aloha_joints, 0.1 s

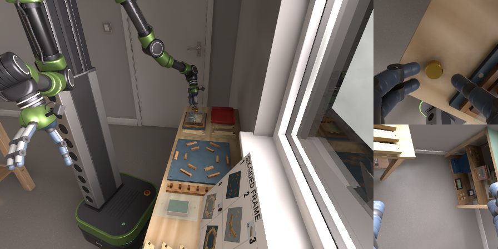R joints 52 -17 135 22 -109 23, 347 -473 362, 53 -50 -68, 8 -77 63, 126, tips 0 -75 146, 12 74 147, -12 74 147. L joints 63 19 42 38 -80 57, 331 562 36, -1 0 -100, 67 -74 0, 38, tips 0 28 145, 12 -27 146, -12 -28 146. Torso joints 837. Base. Camera 835 -691 722, -34 77 -53, 91 41 0
[1.092, 0.339, 0.731, 0.656, -1.399, 0.993, 0.30, 0.000, 0.028, 0.145, 0.012, -0.027, 0.146, -0.012, -0.028, 0.146, 0.906, -0.290, 2.360, 0.377, -1.904, 0.395, 1.00, 0.000, -0.075, 0.146, 0.012, 0.074, 0.147, -0.012, 0.074, 0.147, 0.837, 0.000, 0.000, 0.000]

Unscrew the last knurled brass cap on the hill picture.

[1.057, 0.328, 0.847, 0.546, -1.624, 0.852, 0.33, 0.000, 0.030, 0.146, 0.012, -0.029, 0.147, -0.012, -0.029, 0.146, 0.905, -0.290, 2.360, 0.377, -1.904, 0.396, 1.00, 0.000, -0.075, 0.146, 0.012, 0.074, 0.147, -0.012, 0.074, 0.147, 0.837, 0.000, 0.000, 0.000]
